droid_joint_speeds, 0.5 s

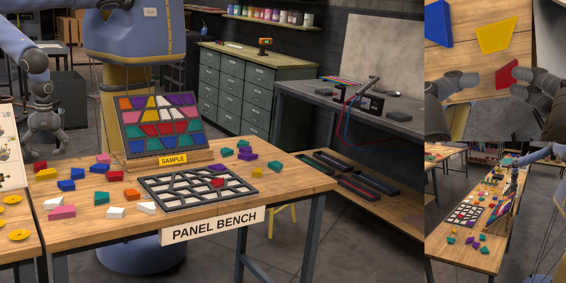R joints 115 98 -140 112 -68 -14 -141, 407 -705 61, 0 -2 -100, -44 -90 2, 46, tips 0 -35 159, 15 34 160, -15 34 160. Torso joints 896. Base. Camera 1917 -1291 693, -68 65 -34, 68 73 6

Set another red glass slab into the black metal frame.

[-0.19, 0.08, 0.15, -0.03, 0.06, -0.01, -0.28, 0.69, 0.000, 0.000, 0.000, 0.000, 0.000, 0.000, 0.000, 0.000, 0.000, -0.003, 0.000, 0.000, 0.000]
